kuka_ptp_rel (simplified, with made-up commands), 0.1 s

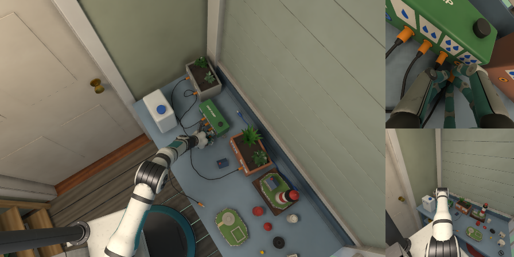R joints -50 78 73 77 -24 63, 597 490 30, 64 15 -75, -2 -98 -21, 9, tips 0 -12 146, 21 -6 145, 7 10 146, -7 9 145, -11 -3 145. Torso joints 874. Base. Camera 418 92 1474, 7 32 -95, 95 -32 -4

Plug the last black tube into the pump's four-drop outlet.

GRIP(0.0)
